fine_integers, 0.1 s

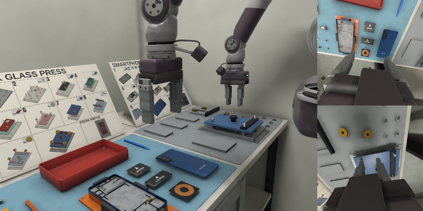R 404 -165 96, -3 1 -100, -100 -1 3, 36. L 370 307 175, 1 0 -100, 2 -100 0, 88. Base. Camera 38 686 322, 65 -72 -25, -75 -66 -4
40413,-16450,9562,22221,-21941,-417,3609,36975,30745,17450,31405,305,155,8831,0,0,0

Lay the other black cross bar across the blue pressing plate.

45035,-19653,9363,22251,-21974,-156,3609,36923,30750,17466,31396,309,165,8831,11,-21,2
